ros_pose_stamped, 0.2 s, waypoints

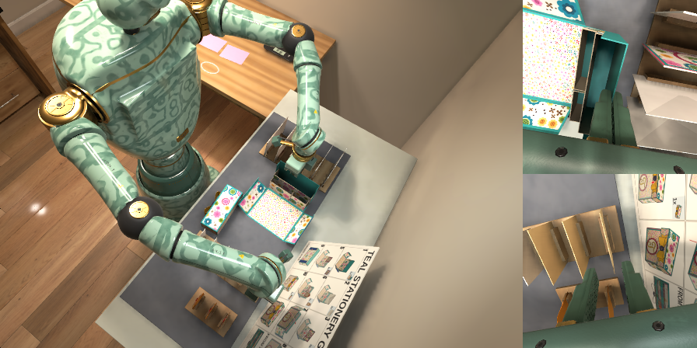R 638 -269 960, -3 1 -100, 100 0 -3, 28. L 542 104 946, 0 0 -100, 3 100 0, 0. Base. Camera 667 -402 1875, -20 41 -89, 83 55 7
right_pose: {position: {x: 0.6379, y: -0.2689, z: 0.9604}, orientation: {x: -0.706, y: -0.708, z: 0.010, w: 0.013}}
right_gripper: {position: 0.0281}
left_pose: {position: {x: 0.5424, y: 0.1038, z: 0.9462}, orientation: {x: -0.016, y: -1.000, z: -0.001, w: 0.001}}
left_gripper: {position: 0.0003}
base: {forward: 0.0000, left: 0.0000, turn_left: 0.000}

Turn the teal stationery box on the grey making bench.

left_pose: {position: {x: 0.5414, y: 0.1026, z: 0.9616}, orientation: {x: -0.016, y: -1.000, z: 0.000, w: 0.000}}
left_gripper: {position: 0.0005}
base: {forward: -0.0001, left: -0.0001, turn_left: 0.000}
